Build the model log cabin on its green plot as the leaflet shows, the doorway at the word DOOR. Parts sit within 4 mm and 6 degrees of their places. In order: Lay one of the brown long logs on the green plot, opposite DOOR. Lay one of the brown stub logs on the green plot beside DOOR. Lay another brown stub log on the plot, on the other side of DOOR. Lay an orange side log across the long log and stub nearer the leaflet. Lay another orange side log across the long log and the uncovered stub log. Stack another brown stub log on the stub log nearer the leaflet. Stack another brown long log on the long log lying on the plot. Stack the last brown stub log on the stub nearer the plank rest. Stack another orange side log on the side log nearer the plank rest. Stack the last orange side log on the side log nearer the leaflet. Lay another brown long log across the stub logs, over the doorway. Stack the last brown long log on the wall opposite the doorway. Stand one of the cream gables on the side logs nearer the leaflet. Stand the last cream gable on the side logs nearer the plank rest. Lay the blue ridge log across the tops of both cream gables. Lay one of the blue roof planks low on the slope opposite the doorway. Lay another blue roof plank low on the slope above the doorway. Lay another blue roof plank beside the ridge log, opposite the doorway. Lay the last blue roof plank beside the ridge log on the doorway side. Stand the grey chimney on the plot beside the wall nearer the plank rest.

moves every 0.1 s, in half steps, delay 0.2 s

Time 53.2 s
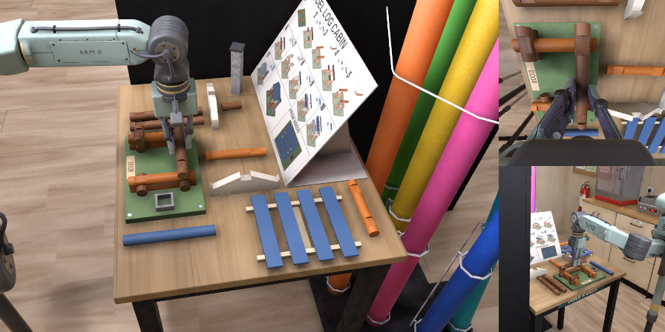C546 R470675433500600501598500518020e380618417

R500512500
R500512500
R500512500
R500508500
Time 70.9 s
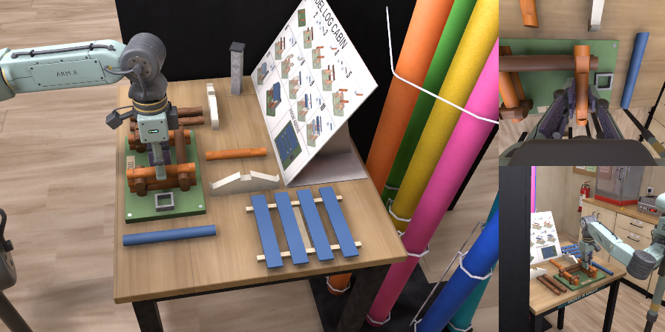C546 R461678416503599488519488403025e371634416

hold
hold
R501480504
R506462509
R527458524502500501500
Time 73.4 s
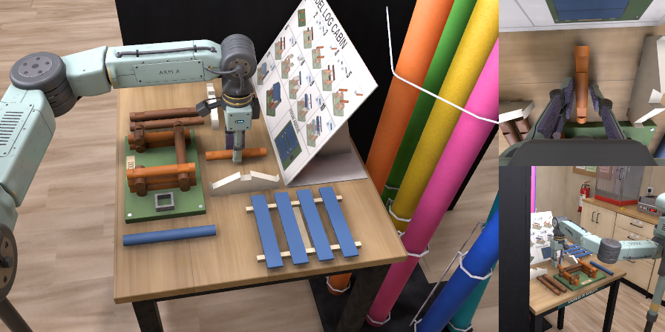C546 R500690443500600500515500401030e411635425

hold
R500500500500500500470
hold
hold
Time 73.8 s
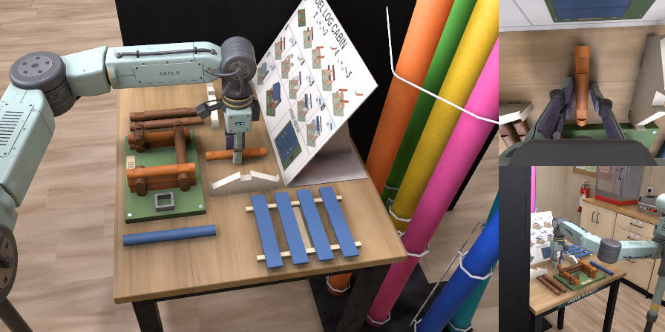C546 R500690443500600500515500401030e411634425

hold
hold
hold
hold
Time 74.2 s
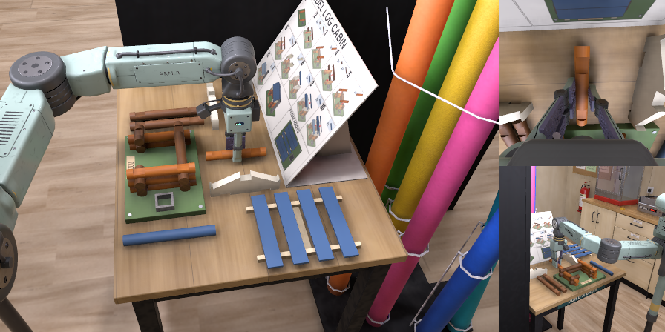C546 R500690443500600500515500401020e411634425

hold
R500496500
R500482500
R496462501
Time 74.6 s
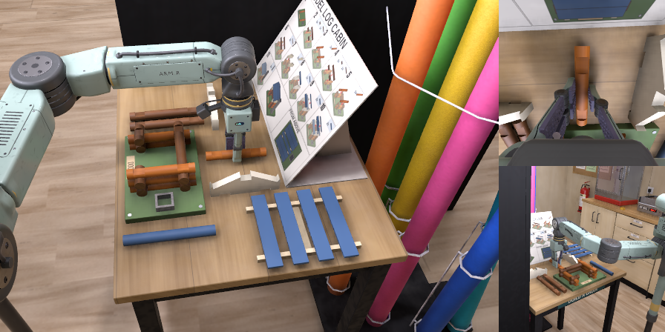C546 R500690443500600500515500401020e411634425

R484442502
R468428504500498500500
R442430506e449466494
R424442509500498500500e434468492
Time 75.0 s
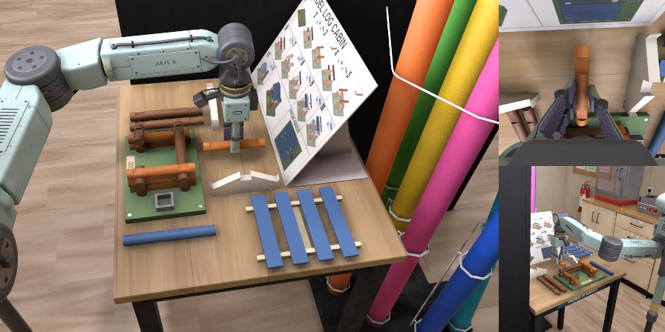C546 R497681443500600501515501401020e410631425

R412456510e423478488
R402468512498498500500e414488484
R400480513e415496482
R400488513499498502500e419500479
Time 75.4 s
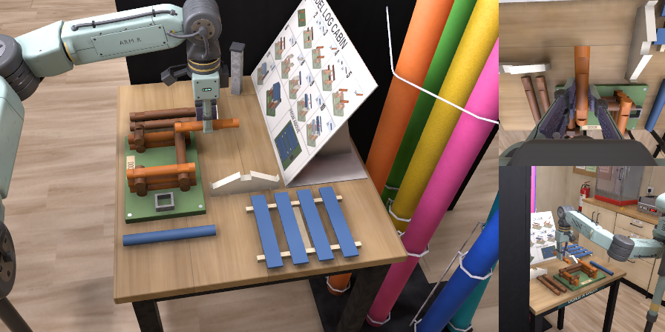C546 R481670445501600501517501401020e397625423

R408504511e424508478
R418518510500498502500e433514478
R450530506e457518486
R476536504e478518493
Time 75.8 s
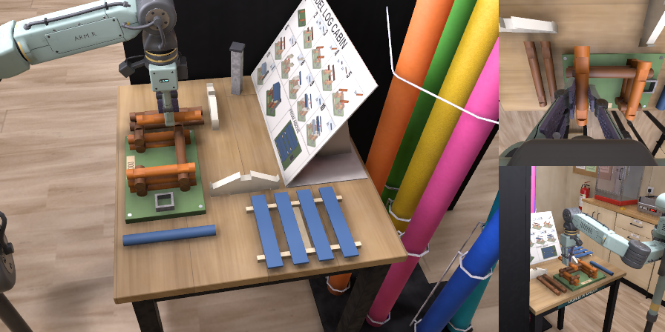C546 R460668447500600501518501402020e379625418

R494524501
hold
hold
hold
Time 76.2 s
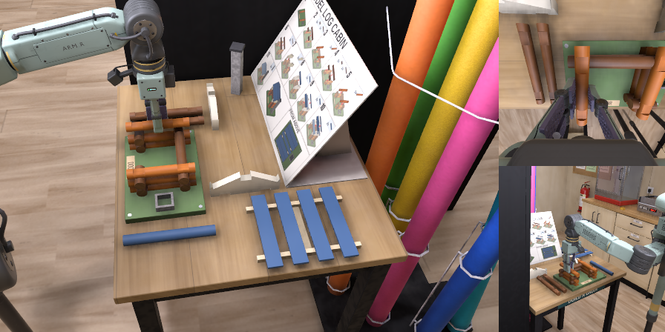C546 R455674448500600501519501402020e372629416

R500508500500498500500
R500514500
R500516500
R500514500
R500510500
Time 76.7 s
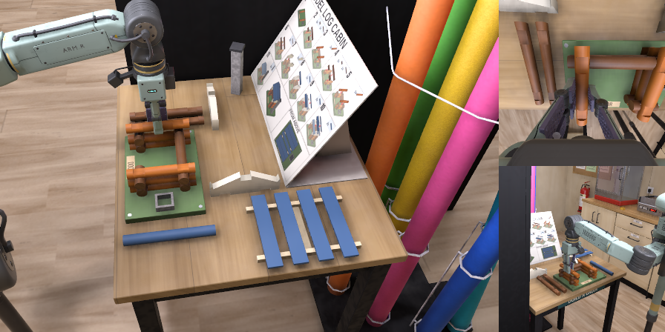C546 R455676448500600501519501402020e372630416

R500504500500500500510
R500502500500500500507
hold
hold
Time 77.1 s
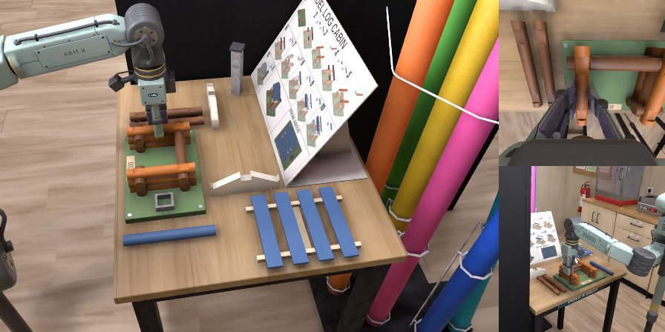C546 R455678448500600501520501402021e372631417

hold
hold
R500482500502500500500
R500462502
R503446512507500502500e508464498
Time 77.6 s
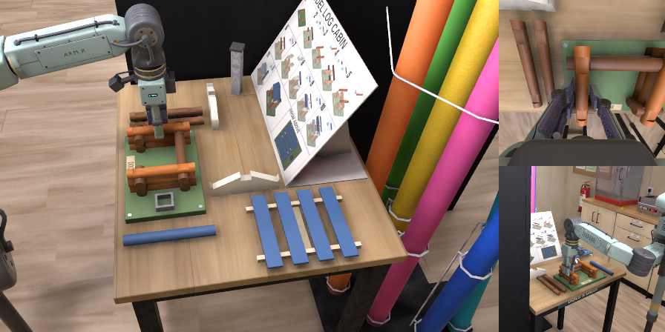C546 R455678448500600501519501402027e372631417

R507448527513500503500e514458499
R507474546517500504500
R508510558517500504500
R506544558519500503500
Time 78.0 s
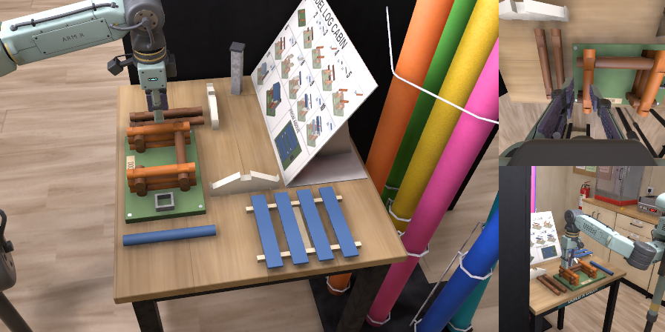C546 R456667452499600508519508402027e374625416

R504566550519500503500
R502564532515500502500e497522503
R500548518511500501500
R498526507
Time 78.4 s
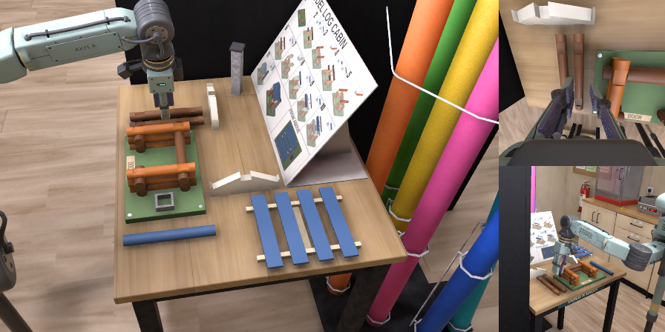C546 R457677463496598520519521404027e376627418

hold
hold
hold
R499518504500502500500
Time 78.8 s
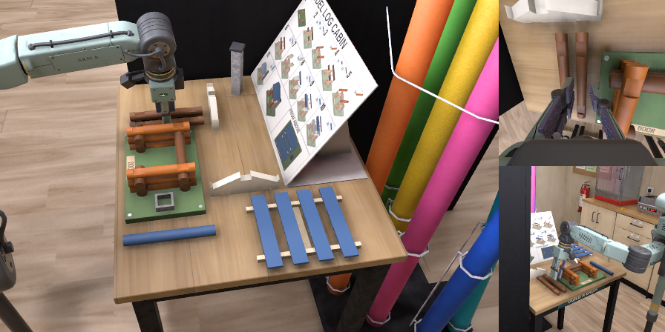C546 R457682465495597524519524405027e376629418

R499536511
R499540511
R500530508502500500500
R499516502
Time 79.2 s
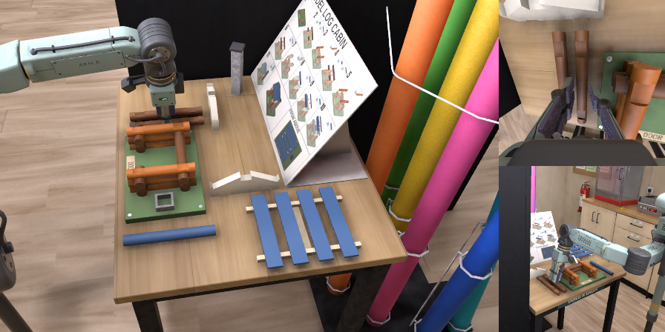C546 R457687466495597523518524405027e376631418

R500506500
hold
hold
R500500500500500500473
hold
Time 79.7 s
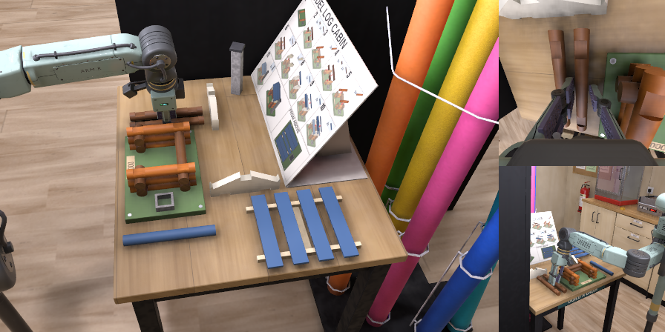C546 R457690467495597524518525405027e376634419

hold
hold
hold
hold
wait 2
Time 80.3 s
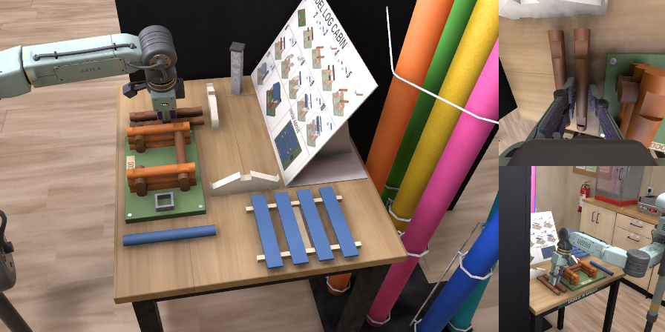C546 R457690467495597524518525405021e376634419

hold
hold
R500496500
R501482496e500484498
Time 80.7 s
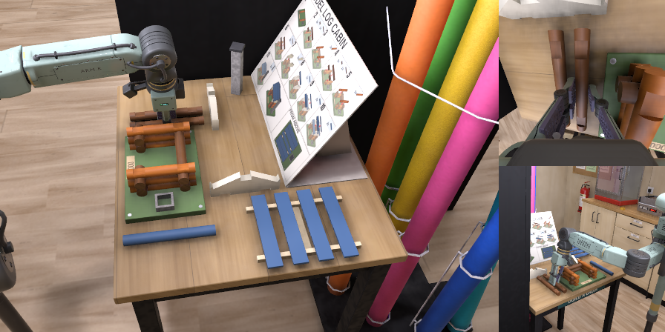C546 R457690467495597524518525405021e376634419

R502462491500496500500e501474498
R502436483498482499500e508464498
R502416477495464497500e514458499
R501412473493450496500e518458500
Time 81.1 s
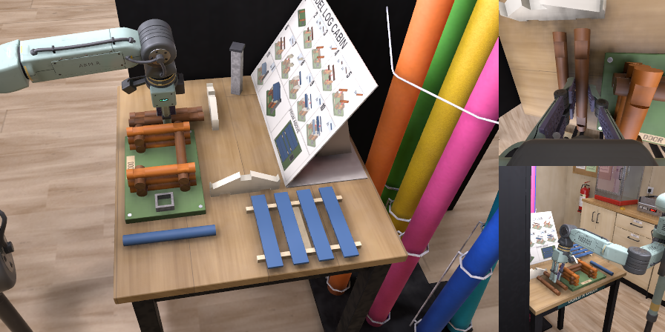C546 R457684465495597524521525405021e376631418

R501418471493444496500e522454499
R499424469493438498500e522454497
R498430466496438499500e519458495
R496440460496438499500e513462493
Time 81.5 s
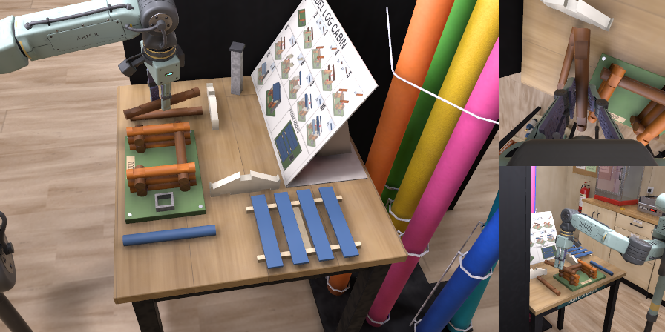C546 R457668460491598518550520416021e379622418

R490452453496440501500e506464490
R484476444497440503500e493474489
R478500437499438502500e483484488
R473520433499438504500e476490487
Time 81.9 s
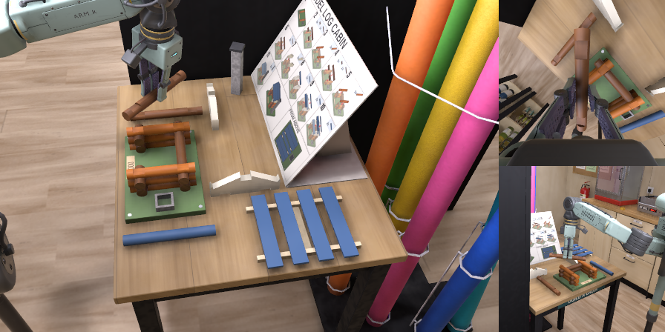C546 R456654450485598509585518450021e382613416

R473532433500438506500e474494488
R474548438500440506500e477500491
R479560448500444506500e482506494
R488558468500460506500
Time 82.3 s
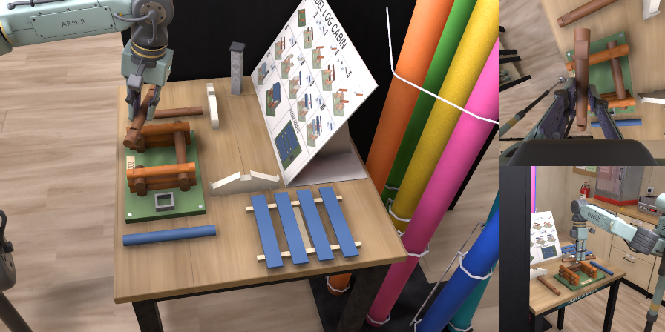C546 R451658438480598502597520487021e377611414

R494548485501476504500
R499528496500488502500
hold
R500500500
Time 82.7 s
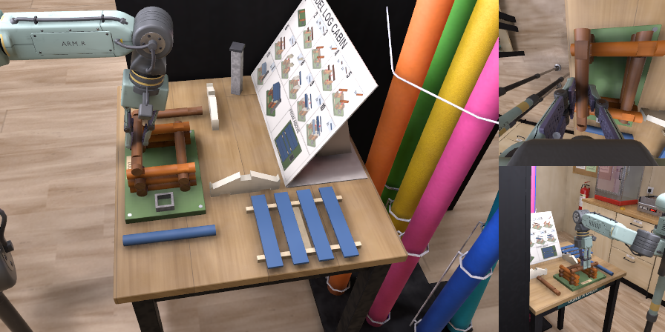C546 R448670430476597496595524518021e375613413

hold
R500502500
R500508500
R500514500
R500516500
R500514500
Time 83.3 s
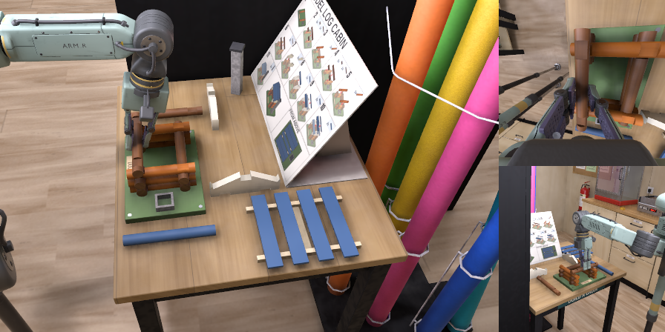C546 R448671430476597496595525519021e375613414

R500510500
R502504500500500500510
R500502502500500500507
R500502502
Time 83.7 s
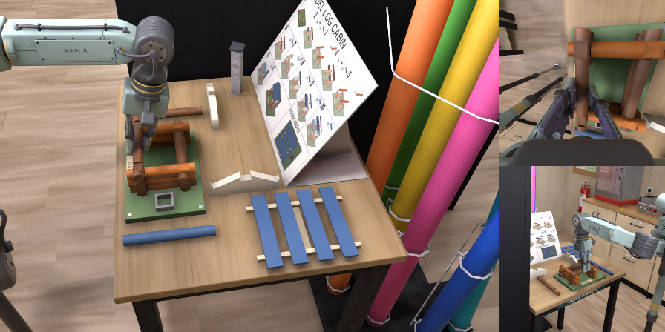C546 R448674430476597496595525518021e375615414

R500500500
hold
hold
hold
R505480503498506500500
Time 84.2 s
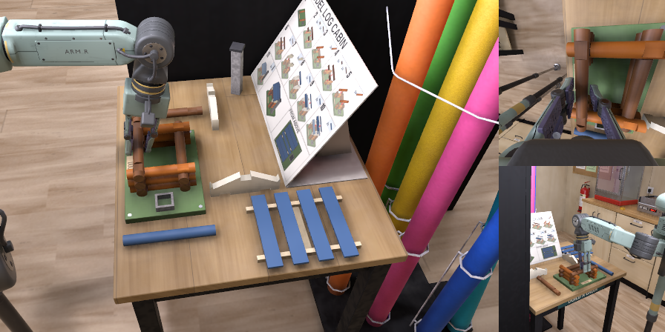C546 R448674430476597496595525518028e375615414

R511460510497514497500
R516454533494530493500
R517460560489548490500e518496506
R515478577489560488500e519486503
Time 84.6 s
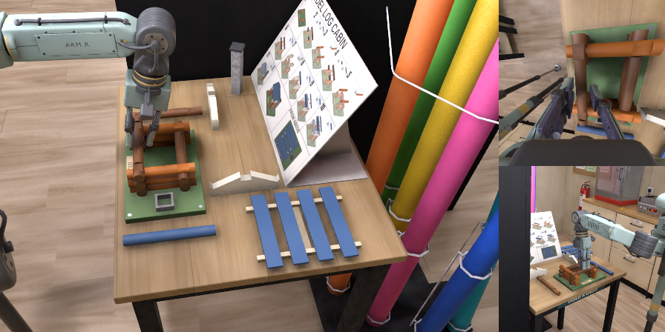C546 R450669432477597496597523511028e376614414

R512492580491564488500e516496504
R509502576491564488500e513518511
R506510573493564487500e510532514
R506516573495566487500e510534514
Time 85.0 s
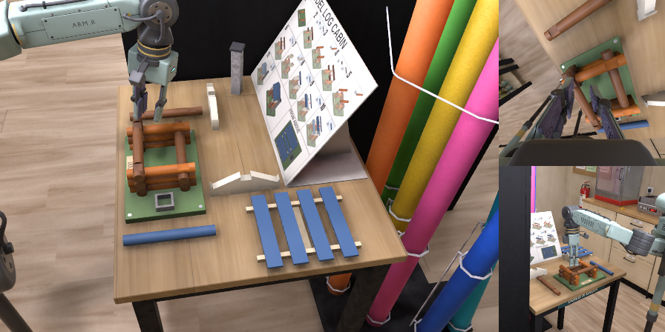C546 R453664447483599496593515468028e379613415

R505520571497566488500e514530513
R505524571497566488500
R505532571499566488500
R504548565499564488500
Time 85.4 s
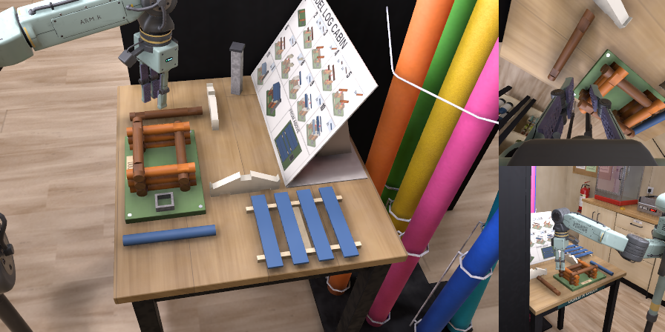C546 R454668463491600498569505427028e382620418

R504560557501560489500e509540510
R505560536502548493500e501536506
R502552518503534495500e494526501
R501530506501518498500e494516500
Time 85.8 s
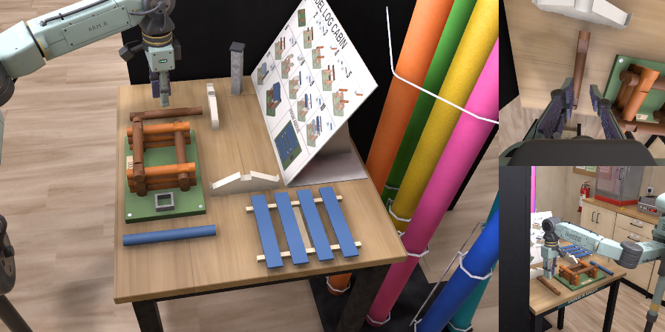C546 R455678476498600499530499405028e385628421

R499510502
hold
hold
R500516498501498498500
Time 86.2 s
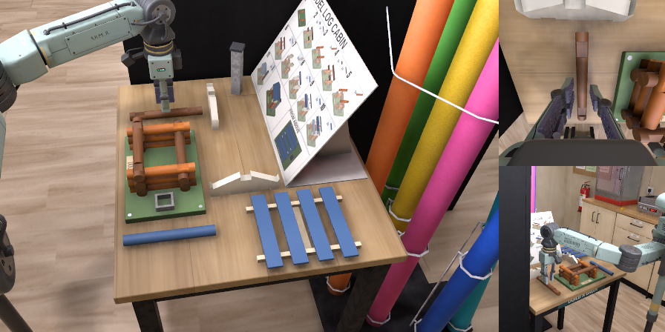C546 R455683477499600500519500402028e385632422

R500530498
R500536500
R500530500
R500518500
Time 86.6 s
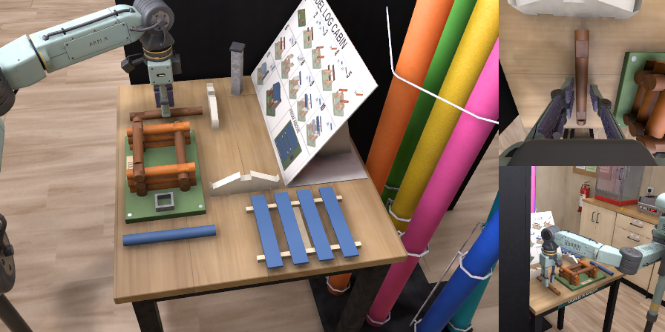C546 R455687477500600500520500402028e383634421

R500506500
hold
hold
R500500500500500500472
hold
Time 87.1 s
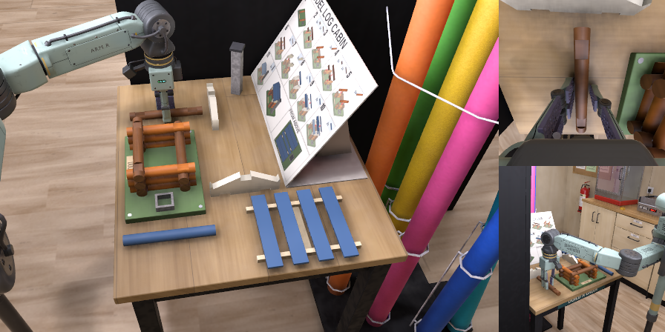C546 R455691477500600500520500402028e383637421

hold
hold
hold
hold
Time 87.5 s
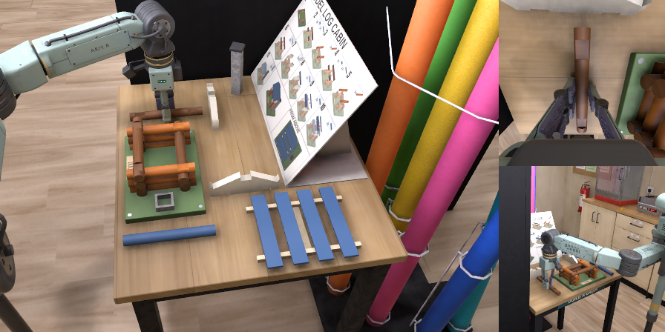C546 R455691477500600500520500402021e383637421

hold
hold
R500488500500498500500
R500468500500492500500e502478500
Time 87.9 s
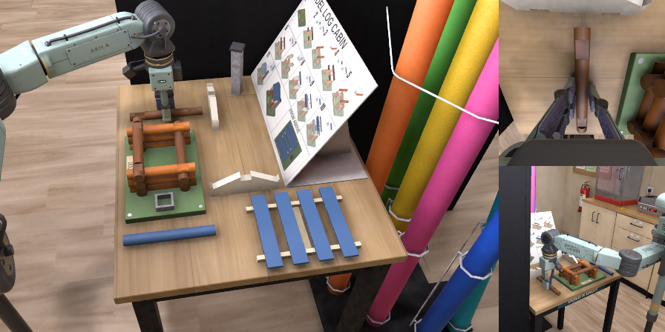C546 R455691477500600500520500402020e383637421

R501440498500478500500e503462497
R502416493500458500500e508456498
R506408482500442500500e507452496
R511412470500436500500e504450493
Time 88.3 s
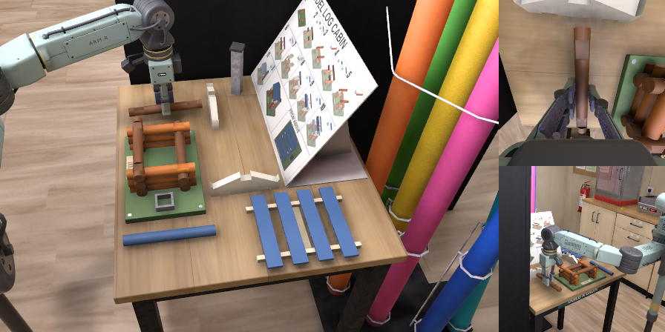C546 R455684477500600500527500404020e384632421

R516432455500434500500e498456490
R522460439498432500500e491468490
R523486428498432500500
R526498423498432500500
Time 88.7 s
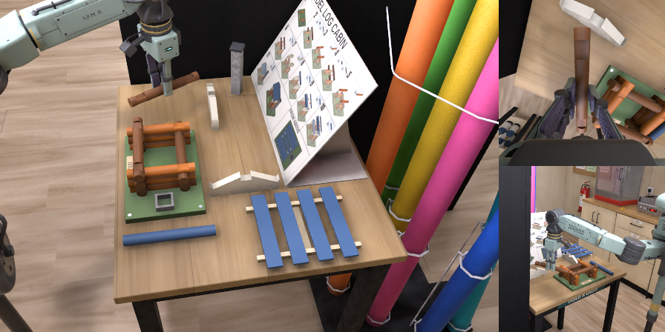C546 R457666471500600501566501425020e384623420

R527502419498432500500e490484492
R527504419500434500500e492480492
R529508417500434498500e496480493
R531514410498436499500e499482494
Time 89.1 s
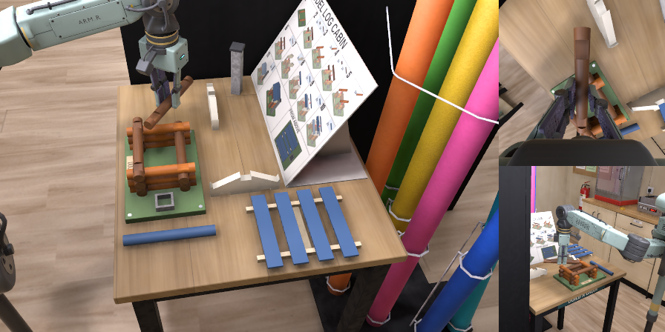C546 R463664454499600501594501466020e381619418

R526522423498448499500
R517532452498464499500
R507532480498480500500
R502518493500492500500
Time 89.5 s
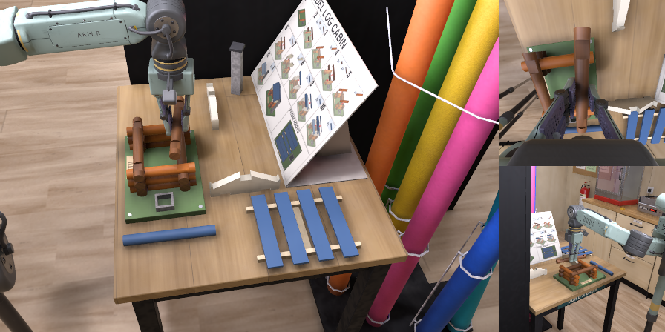C546 R469667437500600501600500510020e381615417

hold
hold
hold
R500508502500500498500
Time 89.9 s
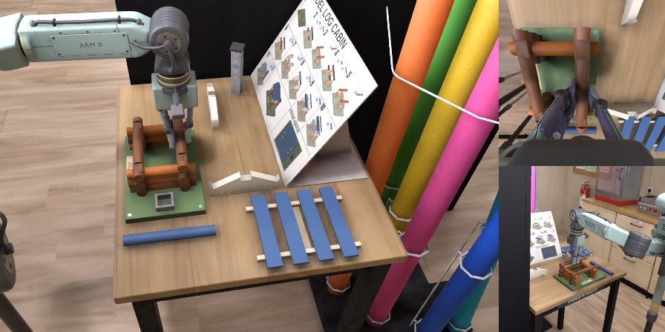C546 R470671434500600501598500519020e381616417

R499516502
R499516502500500498500
R500514500
R500510500
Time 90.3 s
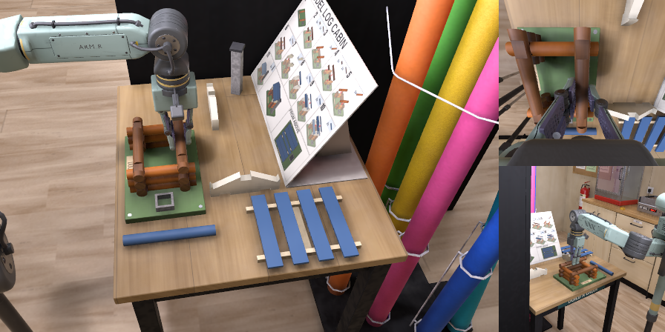C546 R469673434501600500598499519020e380617417

R500506500500500500510
R500502500500500500507
hold
hold
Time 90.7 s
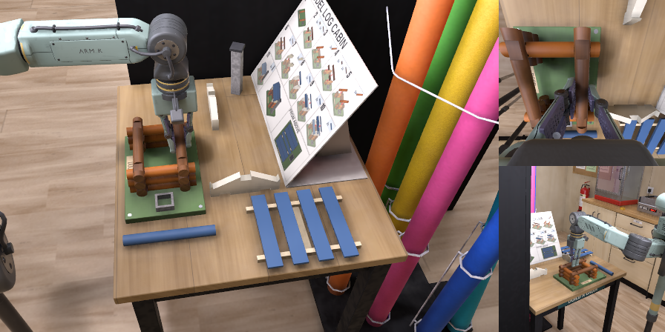C546 R469675434501600501598499519021e380618417

hold
hold
R500482502
R501464506e505478495
R506456525
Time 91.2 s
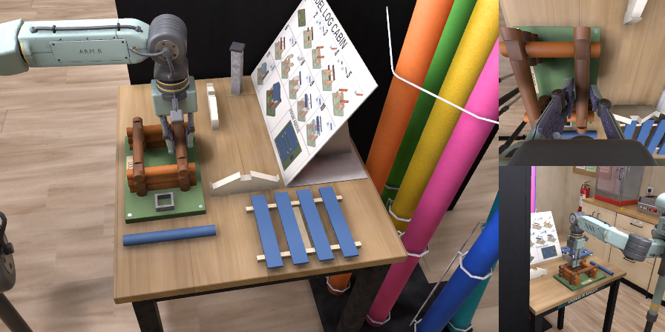C546 R469675434501600501598499519027e380619417

R512460549500500500497
R520476571498502500500
R526492588e551504516
R528508596500502502500e558508516
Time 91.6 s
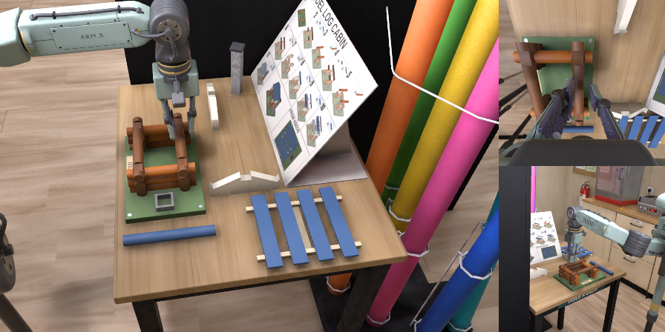C546 R471667440501600500598499519027e383615417

R528516596e562514516
R526520597e566520516
R526522597502502501500e571522513
R527524592e577520510
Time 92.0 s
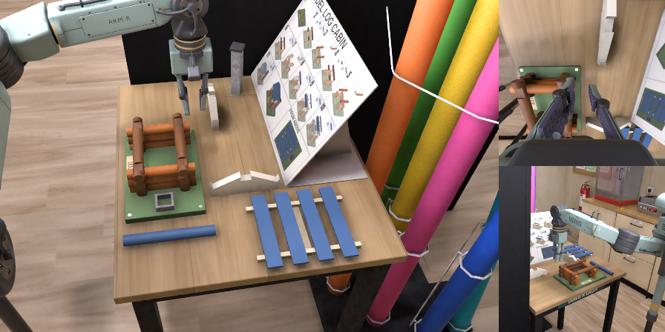C546 R476667459500600499598500518024e395617421

R526526586
R519524567
R511520545
R505512521
